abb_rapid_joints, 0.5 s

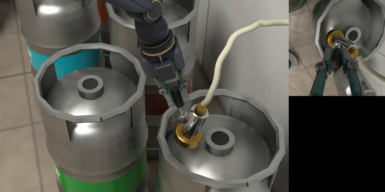R joints -63 90 -37 60 41 33 129, 537 354 691, 27 -7 -96, 95 -16 28, 17. Camera 310 -250 1357, 18 67 -72, 96 -27 -2
MoveAbsJ [-63.4,90.2,-36.5,60.1,40.9,32.8,129.1], vmax, fine, tool0;
g_MoveTo 16.9;

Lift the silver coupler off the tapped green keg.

MoveAbsJ [-60.7,100.5,-42.3,38.2,35.3,46.0,153.4], vmax, fine, tool0;
g_MoveTo 0.0;
